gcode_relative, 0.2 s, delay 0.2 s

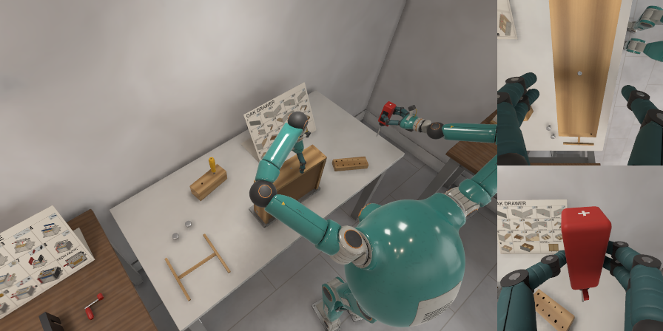R 548 -327 336, 92 25 -31, 27 -96 3, 35, tips 0 -22 142, 12 30 147, -12 30 148. L 478 212 335, 0 0 -100, -97 -23 0, 109, tips 0 64 145, 12 -63 147, -12 -63 147. Base. Camera -218 681 1403, 56 -22 -80, -38 -92 -2

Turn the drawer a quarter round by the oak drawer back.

T1 G91 G1 X0.0 Y0.0 Z0.0 A0.0 B0.0 C0.0 S19.4
T2 G91 G1 X0.3 Y0.0 Z-5.1 A0.0 B0.0 C0.0 S106.3
T2 M100 (thumb) 0.0 -2.1 -0.2
T2 M100 (index) 0.0 2.4 0.1
T2 M100 (middle) 0.0 2.4 0.1
